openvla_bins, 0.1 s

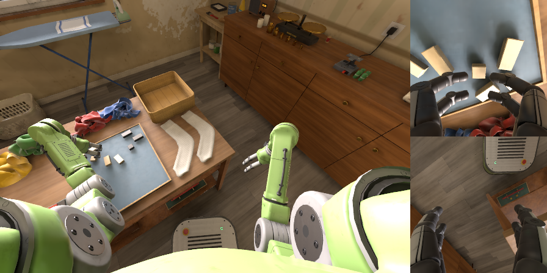R 260 136 713, 0 55 84, -100 6 -4, 126, tips 18 -74 147, 18 74 147, -18 74 147, -18 -74 147. L -574 92 784, -1 44 90, -100 7 -4, 34, tips 18 25 131, 18 -25 131, -18 -25 131, -18 25 131. Base. Camera 742, 0 -55 -84

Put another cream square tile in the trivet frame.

128 128 128 128 128 128 255 128 128 128 128 128 128 128 128 128 128 128 128 128 128 128 128 128 128 69 128 128 128 128 128 128 128 128 128 128 128 128 128 128 128
